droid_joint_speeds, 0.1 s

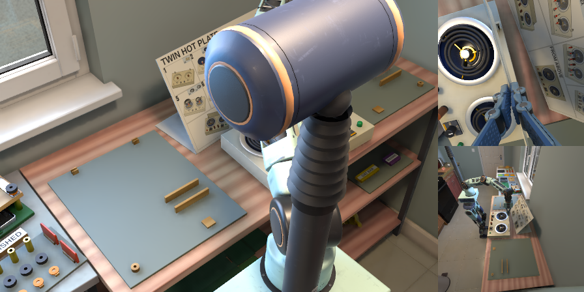R joints 27 67 -44 38 41 84 41, 559 -439 187, 2 0 -100, 100 -5 2, 3. Torso joints 439. Base. Camera -345 502 1085, 58 -47 -67, -64 -77 -1

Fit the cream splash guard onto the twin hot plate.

[0.04, 0.09, 0.03, -0.02, 0.00, -0.09, -0.02, 1.00, 0.000, 0.000, 0.000, 0.00]
